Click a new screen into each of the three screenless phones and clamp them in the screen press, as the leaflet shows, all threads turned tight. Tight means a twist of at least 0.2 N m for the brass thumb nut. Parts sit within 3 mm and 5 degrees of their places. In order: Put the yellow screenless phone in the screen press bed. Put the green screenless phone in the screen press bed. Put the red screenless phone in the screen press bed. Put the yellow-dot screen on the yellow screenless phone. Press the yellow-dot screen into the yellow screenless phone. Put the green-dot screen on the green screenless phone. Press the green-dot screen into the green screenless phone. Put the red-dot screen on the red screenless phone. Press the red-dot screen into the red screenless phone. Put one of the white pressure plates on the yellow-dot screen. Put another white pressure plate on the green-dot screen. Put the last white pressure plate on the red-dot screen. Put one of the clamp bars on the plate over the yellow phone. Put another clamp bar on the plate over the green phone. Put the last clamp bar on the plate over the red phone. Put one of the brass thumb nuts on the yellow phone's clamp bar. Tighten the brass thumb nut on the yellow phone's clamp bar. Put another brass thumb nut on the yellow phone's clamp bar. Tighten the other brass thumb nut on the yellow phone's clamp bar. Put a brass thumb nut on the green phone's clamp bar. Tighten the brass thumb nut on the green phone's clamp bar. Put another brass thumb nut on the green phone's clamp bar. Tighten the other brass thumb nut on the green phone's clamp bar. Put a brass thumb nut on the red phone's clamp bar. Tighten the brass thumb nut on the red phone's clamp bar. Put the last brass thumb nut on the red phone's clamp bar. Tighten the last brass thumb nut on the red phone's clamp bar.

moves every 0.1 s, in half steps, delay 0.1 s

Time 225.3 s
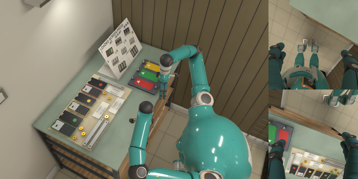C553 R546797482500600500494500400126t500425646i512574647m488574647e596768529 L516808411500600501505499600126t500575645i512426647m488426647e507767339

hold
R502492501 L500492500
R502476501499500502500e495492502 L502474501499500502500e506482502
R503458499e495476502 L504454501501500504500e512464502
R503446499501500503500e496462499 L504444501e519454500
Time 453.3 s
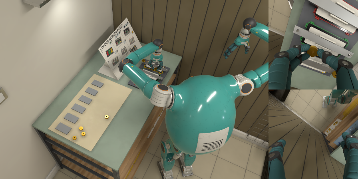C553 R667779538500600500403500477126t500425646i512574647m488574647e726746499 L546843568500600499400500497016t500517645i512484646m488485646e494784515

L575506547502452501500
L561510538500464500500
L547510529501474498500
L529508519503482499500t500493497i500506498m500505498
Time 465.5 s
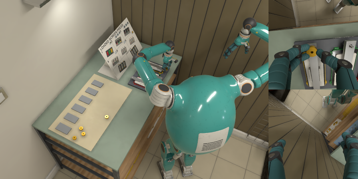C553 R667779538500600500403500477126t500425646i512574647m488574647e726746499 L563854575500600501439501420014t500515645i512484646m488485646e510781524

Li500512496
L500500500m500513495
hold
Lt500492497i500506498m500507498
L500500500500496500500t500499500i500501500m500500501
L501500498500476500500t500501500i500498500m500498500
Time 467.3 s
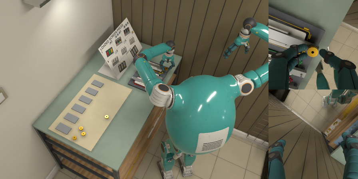C553 R667779538500600500403500477126t500425646i512574647m488574647e726746499 L564854576499600501600501507028t500523645i512478647m488478647e511783524

L499500502501386498500
L497500501500386500500
L497500501500384500500
L499500502500384500500
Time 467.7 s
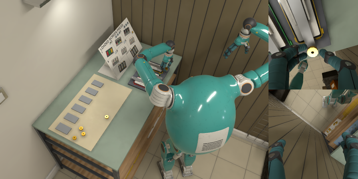C553 R667779538500600500403500477126t500425646i512574647m488574647e726746499 L564854576500600501559499581028t500523645i512478647m488478647e511784524

L499500502500384500500
L498500499500386500500
L498500499500386500500
L498500499500386500500
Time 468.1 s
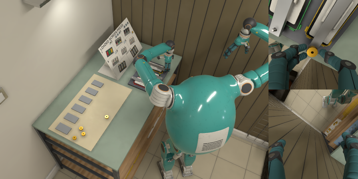C553 R667779538500600500403500477126t500425646i512574647m488574647e726746499 L563854576500600501477499597028t500523645i512478647m488478647e511786524

L498500499501386498500
L498500499501384498500
L496500499500384500500
L499500497500386500500
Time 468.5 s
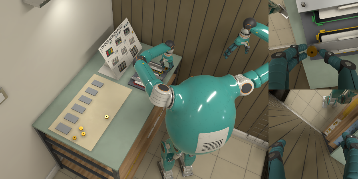C553 R667779538500600500403500477126t500425646i512574647m488574647e726746499 L563854576500600501411499546028t500523645i512478647m488478647e510787523

L501500498500384500500
L501500498500396500500
L501500498500412500500
L501500498500440500500
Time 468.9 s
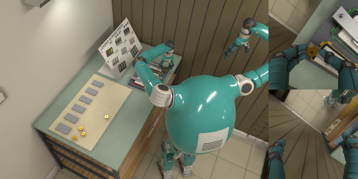C553 R668779538500600500403500477126t500425646i512574647m488574647e726746499 L563854576499600501404500471028t500523645i512478647m488478647e510789523

L500500500500472500500
hold
hold
hold
L500500500500506500500t500495500i500505500m500505500
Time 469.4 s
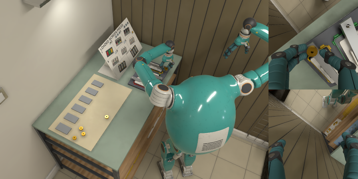C553 R667779538500600500403500477126t500425646i512574647m488574647e726746499 L563854576499600501409500459028t500523645i512478647m488478647e510789523

L500500500500516500500
L500500500500542500500t500495500i500505500m500505500
L499500502500568500500t500495500i500506500m500505500
L499500502500592500500t500495500i500506500m500501500
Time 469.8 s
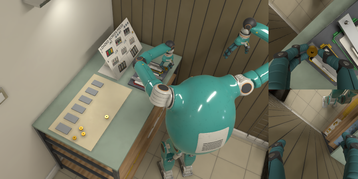C553 R668779538500600500403500477126t500425646i512574647m488574647e726746499 L563854576500600501402500481019t500518645i512482647m488483647e510789523

L500500500500606500500t500496499i500504499m500503499
L500500500500614500500t500488495i500510496m500510496
L500502500500616500500t500483491i500514493m500515494
L500500500499614502500t500481490i500515493m500516493
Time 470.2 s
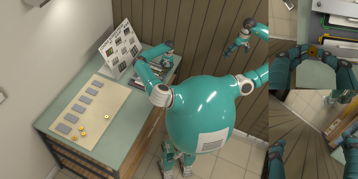C553 R668779538500600500403500477126t500425646i512574647m488574647e726746499 L563854576500600501418499557015t500516645i512484647m488484647e510787523

L502500501499614502500t500480490i500516493m500517493
L502498501499614502500t500479490i500516493m500517493
L500498500500614500500
L501498498500614500500
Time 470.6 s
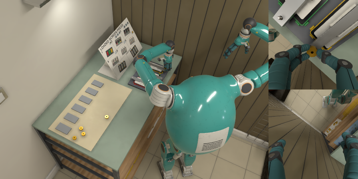C553 R668779538500600500403500477126t500425646i512574647m488574647e726746499 L563854576500600501489499599014t500516645i512484646m488485646e511785524

L501498498500614500500
L501498498500614500500
L501498498500616500500
L501498498500616500500
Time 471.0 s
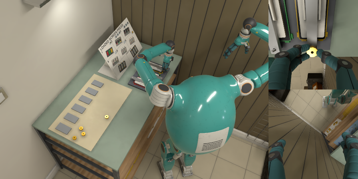C553 R668779538500600500403500477126t500425646i512574647m488574647e726746499 L564854576500600501568499573014t500516645i512485646m488485646e511784524

L501498498502614501500
L499500497502614501500
L499500497500614500500
L499498497499614502500
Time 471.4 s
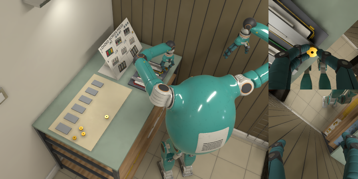C553 R668779538500600500403500477126t500425646i512574647m488574647e726746499 L564854576500600501600500496014t500516645i512485646m488485646e511783524

L499498497500616500500
L497500497500614500500
L497500497500614500500
L496498499500614500500
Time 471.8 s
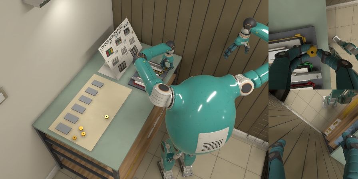C553 R668779538500600500403500477126t500425646i512574647m488574647e726746499 L564854575500600501562501421014t500515645i512484646m488485646e511782524

L498498499500614500500
L498500499499614502500
L498500499500610500500
L498498499500596500500
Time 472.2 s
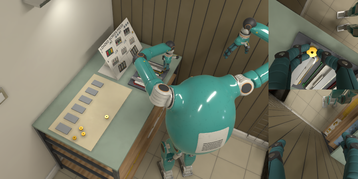C553 R667779538500600500403500477126t500425646i512574647m488574647e726746499 L563854575500600501481501402014t500515645i512484646m488485646e510781524

L498500499500576500500
L498500499500544500500t500482491i500515494m500515494
L500498500500516500500t500486494i500511496m500511496
hold
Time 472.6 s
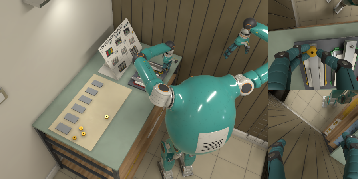C553 R668779538500600500403500477126t500425646i512574647m488574647e726746499 L563854575500600501439501421014t500515645i512484646m488485646e510781524

hold
Lt500489496i500509497m500509497
L501500498500496500500t500496499i500503499m500503499
L501500498500488500500t500501500i500499500m500499500
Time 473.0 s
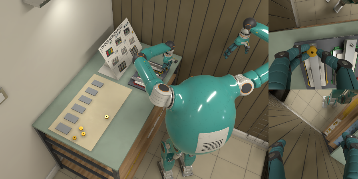C553 R667779538500600500403500477126t500425646i512574647m488574647e726746499 L563854575500600501440501420015t500516645i512484647m488484646e510781524

L501500498500462500500t500502500i500498500m500498500
L501500498498432499500t500503500i500497500m500497500
L500500500498408499500t500504500i500496500m500497500
L500500500500394500500
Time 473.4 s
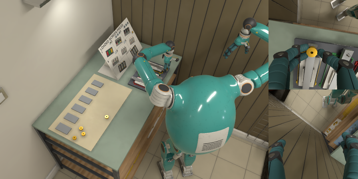C553 R668779538500600500403500477126t500425646i512574647m488574647e726746499 L563854575500600500482500402022t500519645i512480647m488480647e510782524

L502500501500388500500
L504500501500384500500t500501500m500499500
L503500503500384500500t500501500
L501498503502386501500t500501500m500499500
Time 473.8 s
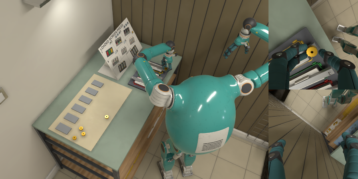C553 R668779538500600500403500477126t500425646i512574647m488574647e726746499 L564854575500600500562500422026t500522645i512478647m488479647e511782524

L501500503502384501500t500501500
L501500503500384500500t500501500
L499500502500384500500
L499500502500386500500
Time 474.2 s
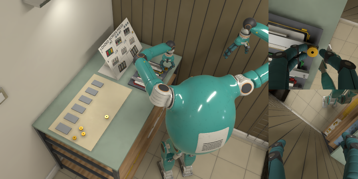C553 R667779538500600500403500477126t500425646i512574647m488574647e726746499 L564854576499600501600501498027t500523645i512478647m488478647e511783524

L501500503501386498500
L501500503501386498500
L499500502500386500500
L497500501500386500500
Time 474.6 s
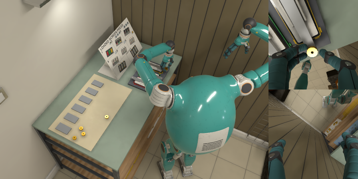C553 R667779538500600500403500477126t500425646i512574647m488574647e726746499 L564854576500600501567499574028t500523645i512478647m488478647e511784524

L497500501500384500500
L498500499500384500500
L498500499500386500500
L498500499500386500500
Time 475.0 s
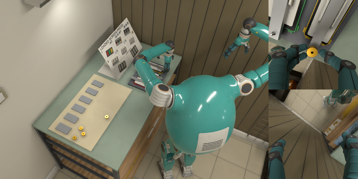C553 R667779538500600500403500477126t500425646i512574647m488574647e726746499 L563854576500600501488499599028t500523645i512478647m488478647e511786524

L498500499500384500500
L498500499500386500500
L498500499500386500500
L499500497500384500500
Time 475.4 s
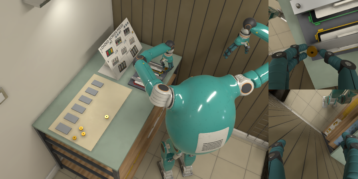C553 R667779538500600500403500477126t500425646i512574647m488574647e726746499 L563854576500600501416499555028t500523645i512478647m488478647e511787523

L499500497501384498500
L499500497501388498500
L499500497500402500500
L501500498500424500500
